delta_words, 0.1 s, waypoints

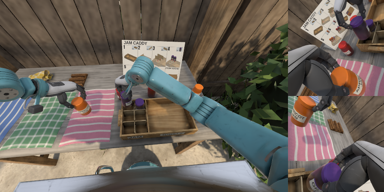R -97 417 328, 0 100 -1, -75 0 66, 43, tips 15 15 124, 21 73 125, 4 72 125. L -303 393 268, 0 100 0, -50 0 -86, 43, tips 14 -15 124, 21 -74 125, 5 -73 125. Base. Camera 1396, 0 80 60, 100 0 0

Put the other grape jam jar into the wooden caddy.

R down 21 tipaway 0 close 15t503535491i499477493m501488496 L right 1 up 1 near 1 close 14t503463489i499524492m500513495 B500500500
